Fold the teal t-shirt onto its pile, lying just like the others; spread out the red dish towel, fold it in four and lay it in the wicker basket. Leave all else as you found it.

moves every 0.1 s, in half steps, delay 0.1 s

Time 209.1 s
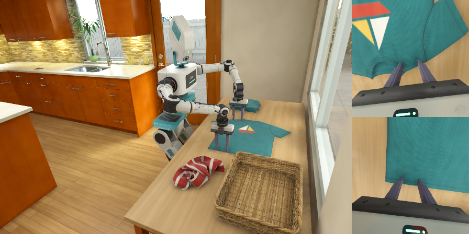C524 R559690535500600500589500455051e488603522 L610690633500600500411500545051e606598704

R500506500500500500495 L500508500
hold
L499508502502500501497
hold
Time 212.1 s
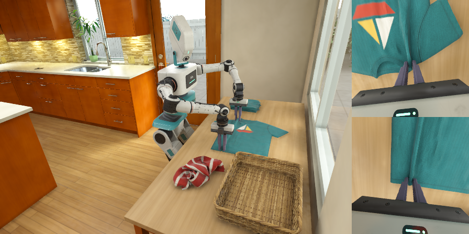C524 R560690535500600499590499456016e488603522 L610690633501600499411501545016e606598704

R500508500 L499510502
hold
R498508499500500500496 L499508502499500502497
L499508502499500502504
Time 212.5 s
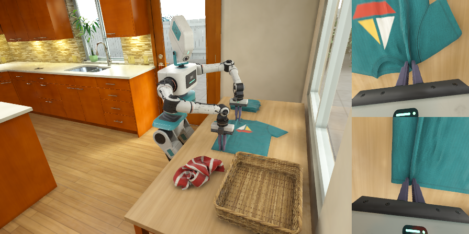C524 R560690535500600500590500456011e488603522 L610690633501600500411501545011e606598704

L498510503502500501500
hold
L498510503502500501490
hold
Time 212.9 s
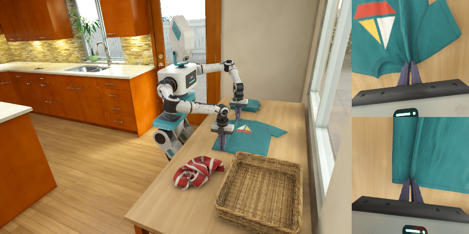C524 R560690535501600499590499456006e488603522 L610690633501600499411501545007e606598704

hold
hold
L498508503
hold
hold
L499510502
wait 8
L498508503
hold
L501510503
hold
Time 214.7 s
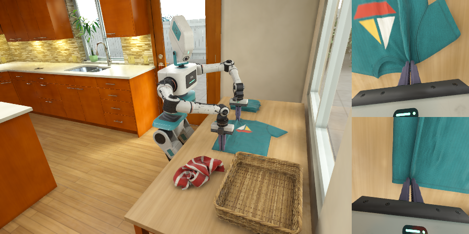C524 R560690535501600499590499456006e488603522 L610690633501600499411501545004e606598704

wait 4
L498508503
hold
hold
L501510503
hold
hold
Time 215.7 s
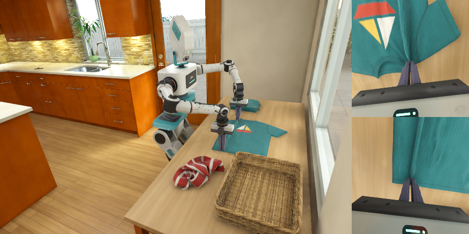C524 R560690535501600499590499456006e488603522 L610690633500600499411501545004e606598704

hold
L498508503
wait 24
R498500499 L499500502
R498490499 L499492502
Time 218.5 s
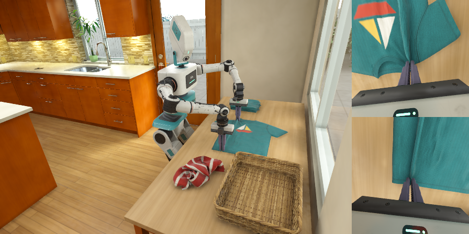C524 R560690535500600499590499456006e488603522 L610690633500600499411501545004e606598704

R500478500 L501478503
R502464501500500500495 L501464503
R503456499 L500456500
R504452498 L501452498
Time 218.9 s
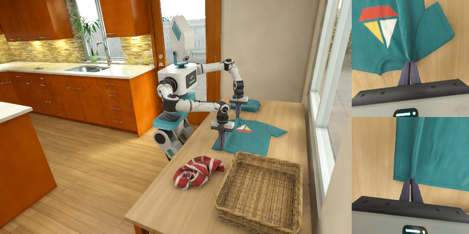C524 R560684534500600500590500456004e487602522 L610684633500600500411500545004e605596705

R501452498 L501450498
R501450498 L500450500
R500456500 L500454500
R503462499 L500462500
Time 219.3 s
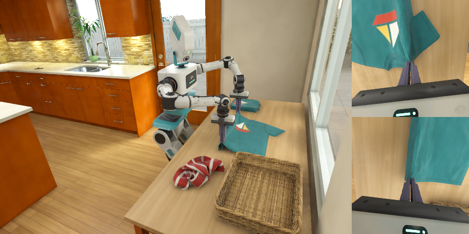C524 R560673534500600500590500456003e486599522 L610673633500600500411500545004e605591707

R501472498 L500472500
R501480498 L500480500
R502490501
L500498500
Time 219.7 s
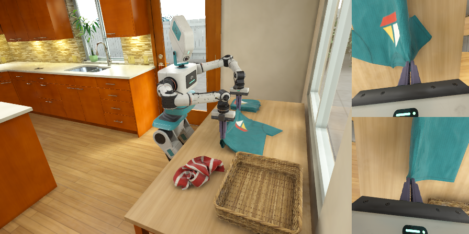C524 R560668534500600500590500456003e486597522 L610668633500600500411500545004e604588707

R500500500
hold
hold
hold
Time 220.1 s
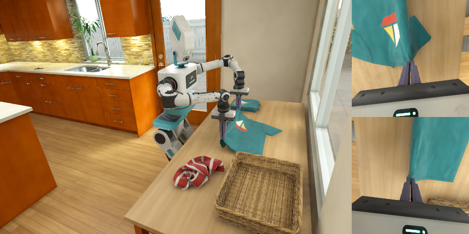C524 R560668534500600500590500456003e486597522 L610668633500600500411500545004e604588707

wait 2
L500498500
R499490502 L499488502
R497476505 L498476506
R496458509e499482502 L496460509
R494446513e496478502 L494446513
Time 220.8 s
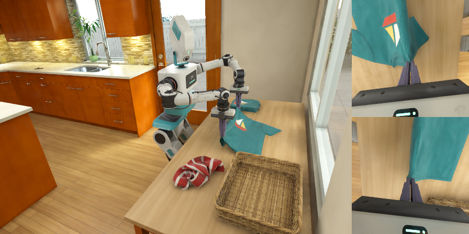C524 R560664535500600500590500456003e486596522 L609664634500600500411500545004e604587708

R490438518e498474503 L490436518
R489432519 L488430521
R485428522502500501500 L485428522e487462523
R484430523 L484430523
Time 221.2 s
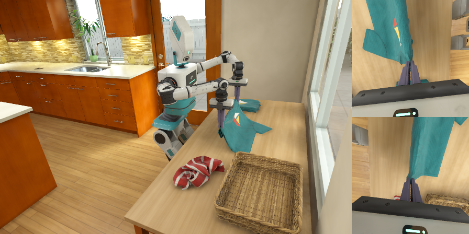C524 R558650539500600500590500456003e485591522 L607650638500600499411501545004e602581712

R482434524 L482432524502500501500
R480436525 L480436525
R479436527 L479438527
R478438526 L478438526
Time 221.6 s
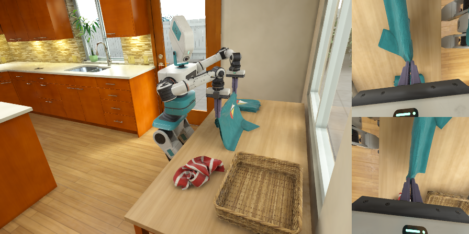C524 R554635544500600500590500456003e484587523 L603635643500600500411500545004e599574717

R476442528 L476440528
R474444528e493474507 L475442529
R471444531 L471444531e482474524
R468444534e489470509 L468446534e480474525
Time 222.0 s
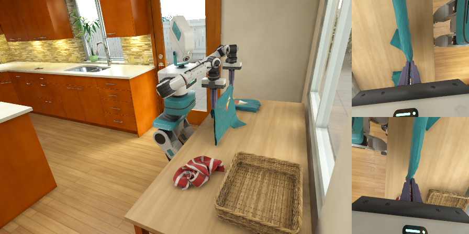C524 R548622550500600500590500456003e483582524 L598622649500600500410500545004e596569722

R465446534e485464512 L465448534
R464450536e479462513 L464448536
R460450538e478464514 L460450538
R456452540e482472512 L457452538
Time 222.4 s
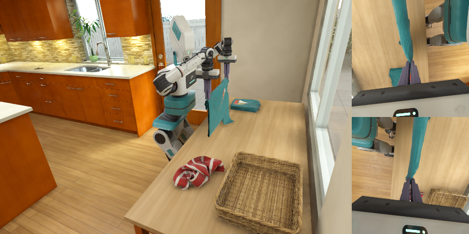C524 R540611558500600500590500456003e479574526 L590610657500600500411500545004e592564728

R455452542e486478510 L455454542
R453454541e486478510 L455454542
R457462538e482476512 L457460538
R461468532e478474514 L460468534
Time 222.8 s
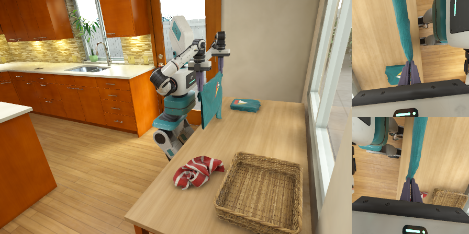C524 R530600566500600500590500456003e475569529 L580600665500600500411500545004e587561735

R470476526e481478514 L469478525
R478484519e486486510 L479484517
R489492509e492492504 L490492510
hold
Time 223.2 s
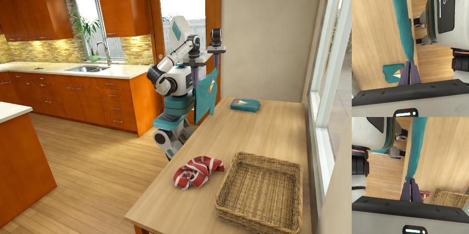C524 R524596571500600500590500456003e471564532 L574596670500600500411500545004e584559738

hold
L501500498
hold
hold
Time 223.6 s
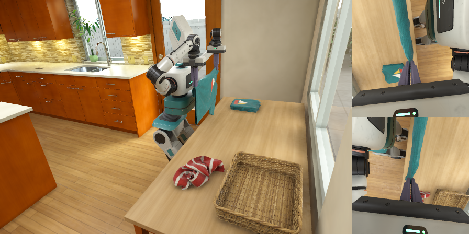C524 R524596571500600500590500456003e471563532 L574596670500600500410500545004e584559738

hold
hold
hold
hold
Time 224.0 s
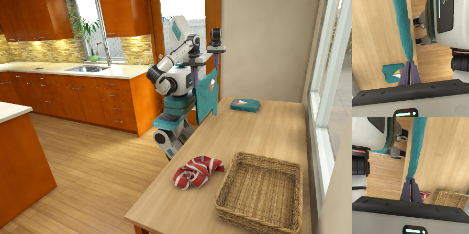C524 R524596571500600500590500456003e471564532 L574596670500600500410500545004e584559738

R500500500500502500500
hold
hold
hold
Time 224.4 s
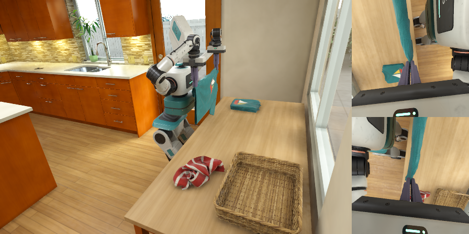C524 R524596571500600500589500455003e471564532 L574596670500600500411500545004e584559738

hold
hold
hold
hold
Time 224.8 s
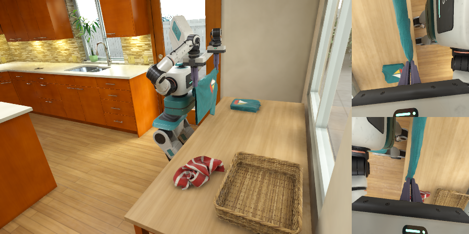C524 R524596571500600500589500455003e471564532 L574596670500600500411500545004e584559738

hold
hold
hold
hold
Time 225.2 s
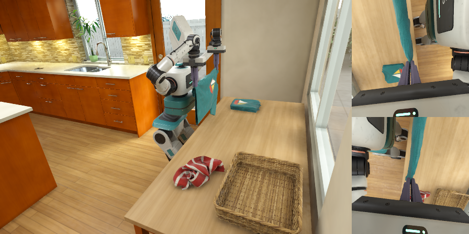C524 R524596571500600500589500455003e471564532 L574596670500600500410500545004e584559738

hold
hold
hold
hold
R499508502 L497508501
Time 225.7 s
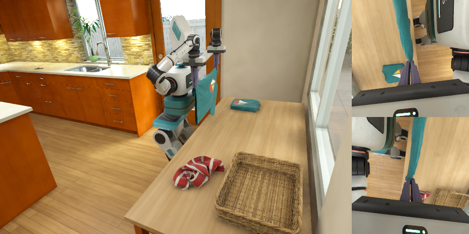C524 R524596571500600500589500455003e471564532 L574596670500600500410500545004e584559738

R499518502 L497518501
R504528498 L504528498
R511536495 L512536493
R522542489 L522542489
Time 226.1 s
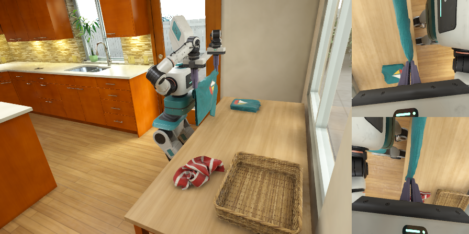C524 R524599572500600500589500455003e471565531 L574599670500600500411500545004e585561739

R530544484 L530544484
R534544482 L534544482
R534544482 L534542482
R534542482e508510496 L534542482e511514495
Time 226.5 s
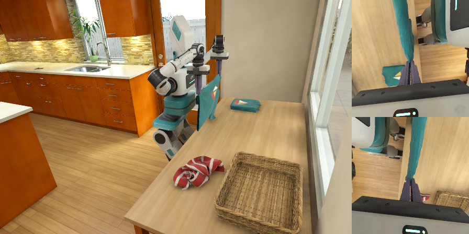C524 R530609569499600500589501455003e473569529 L580609667499600500411499545004e588565738

R536540483 L534542482
R537540481 L536540483
R537542481 L537540481
R537540481 L538540480
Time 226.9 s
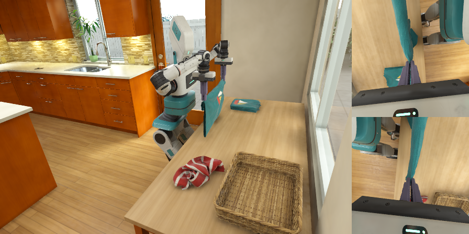C524 R538618565499600500589501455003e476571528 L587618664499600500411499545004e591569736

R537538481 L537540481
R538538480 L537538481
R538540480 L538538480
R538540480 L538540480
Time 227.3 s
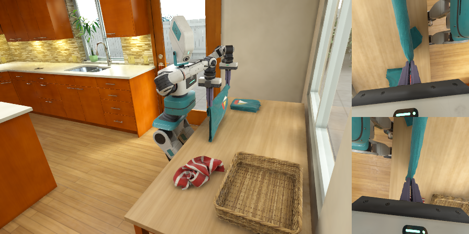C524 R546627561499600500589501455003e481574527 L595627659499600500411499545004e594573733

R538538480e520504499 L538538480e510510485
R540538481 L538538483
R538538480 L540538481
R538538480 L538540480
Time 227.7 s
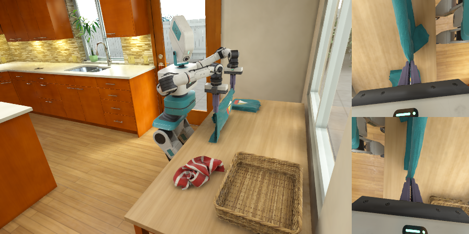C524 R555635556499600500589501455003e486575527 L604635655499600500411499545004e597575729

R538538480 L538538480
R537538481 L538538480
R538538483 L538538480
R540540481 L537538481
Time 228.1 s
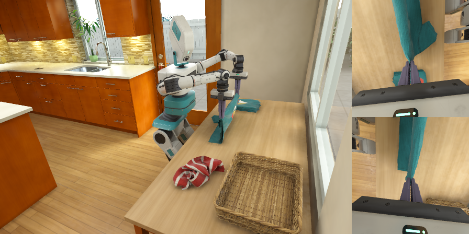C524 R563644552499600500589501455003e493578527 L612644651499600500411499545004e600580725

R538540480e525508505 L538538483
R537538481 L537540481
R537536481 L538540480
R538540480 L538538480e507512471
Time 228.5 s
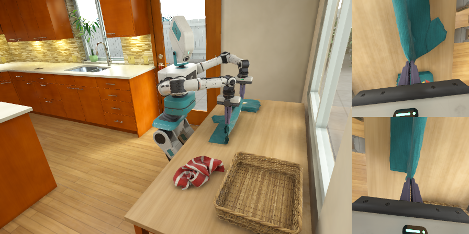C524 R571653548499600501589501455003e499581528 L620653647499600500411499545004e602584720

R538540480 L538538480
R537538481 L538538480
R538538480 L538540483
R538538480 L538538483
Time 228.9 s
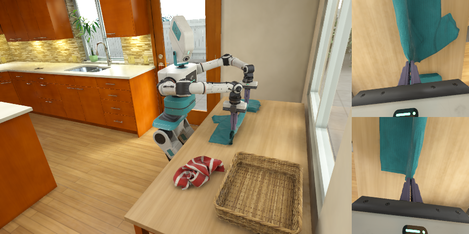C524 R580661544499600501589501455003e507585530 L629661643499600500411499545004e604588713

R538538480 L538538480
R540538481 L538538480
R540538481e534516518 L538538480
R538538480 L540538481
